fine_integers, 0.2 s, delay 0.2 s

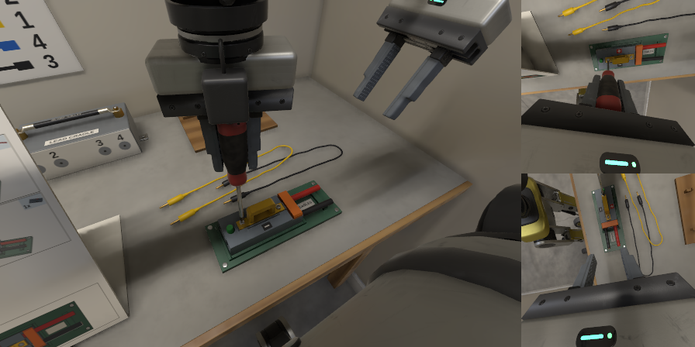R 269 -319 222, 3 47 -88, 100 -6 0, 44. L 290 -111 195, 0 0 -100, -40 -92 0, 29. Base. Head -30 47. Camera 109 -40 374, 59 -34 -73, -50 -86 0
26901,-31887,22169,-20115,-18952,-5033,4442,28963,-11094,19478,-30711,6417,56,2890,0,0,0,-5285,8220

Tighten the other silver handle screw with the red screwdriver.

26906,-31886,22165,-20116,-18954,-5036,4442,29040,-11264,19548,-30362,-7961,95,0,-10,1,0,-5280,8209
